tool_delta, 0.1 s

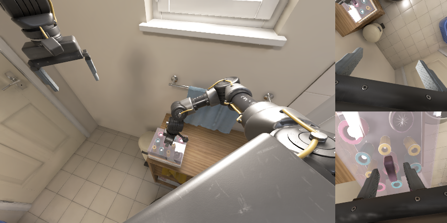R 5 724 373, -17 98 5, -31 0 -95, 50. L -297 240 337, 0 100 0, -88 0 -47, 110. Base. Camera 866, 0 76 65, 100 0 0

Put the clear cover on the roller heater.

R495506472 L500500500 B500500500
